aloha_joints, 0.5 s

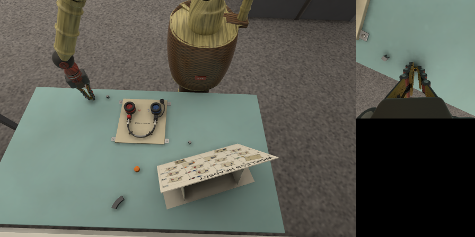R joints 68 50 31 66 0 32 -99, 275 -612 25, 0 0 -100, 51 -86 -1, 9. Torso joints 368. Base. Camera 851 -122 887, -47 1 -88, -3 100 2
[1.191, 0.879, 0.542, 1.157, 0.001, 0.563, -1.722, 0.07, 0.368, 0.000, 0.000, 0.000]

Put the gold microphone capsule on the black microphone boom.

[1.178, 0.710, 0.556, 1.281, 0.000, 0.595, -1.708, 0.00, 0.368, 0.000, 0.000, 0.000]
